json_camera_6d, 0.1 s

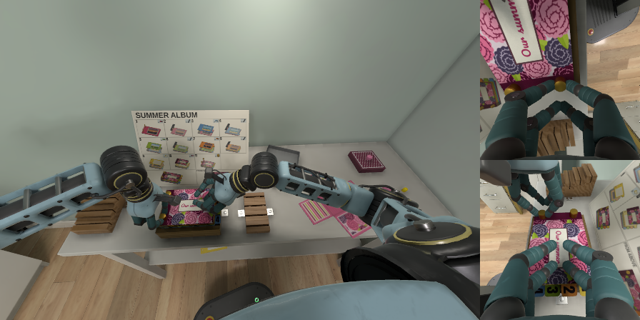R -112 119 514, -77 43 47, -2 -75 66, 8, tips 18 -12 131, 19 12 131, -19 11 131, -19 -12 131. L -241 158 497, -9 64 76, -12 75 -65, 11, tips 19 14 130, 19 -13 130, -19 -3 130, -19 6 130. Base. Head -20 49. Camera 566, 0 -66 -75
{"right": {"position": [-0.112, 0.119, 0.514], "rotation": [-0.636, -0.497, -0.590, -0.020, -0.754, 0.657], "gripper": 0.008, "thumb": [0.018, -0.012, 0.131], "index": [0.019, 0.012, 0.131], "middle": [-0.019, 0.011, 0.131], "ring": [-0.019, -0.012, 0.131]}, "left": {"position": [-0.241, 0.158, 0.497], "rotation": [0.988, 0.151, -0.007, -0.119, 0.751, -0.650], "gripper": 0.011, "thumb": [0.019, 0.014, 0.130], "index": [0.019, -0.013, 0.130], "middle": [-0.019, -0.003, 0.130], "ring": [-0.019, 0.006, 0.130]}, "base": [0.000, 0.000, 0.000], "head": [-0.350, 0.850]}

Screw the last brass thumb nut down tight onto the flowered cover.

{"right": {"position": [-0.114, 0.122, 0.519], "rotation": [-0.638, -0.497, -0.587, -0.021, -0.752, 0.659], "gripper": 0.007, "thumb": [0.018, -0.012, 0.131], "index": [0.019, 0.012, 0.131], "middle": [-0.019, 0.010, 0.131], "ring": [-0.019, -0.008, 0.130]}, "left": {"position": [-0.241, 0.157, 0.498], "rotation": [0.969, 0.234, -0.081, -0.230, 0.730, -0.644], "gripper": 0.000, "thumb": [0.017, -0.014, 0.115], "index": [0.024, 0.029, 0.095], "middle": [-0.019, 0.035, 0.095], "ring": [-0.019, -0.032, 0.097]}, "base": [0.000, 0.000, 0.000], "head": [-0.350, 0.850]}
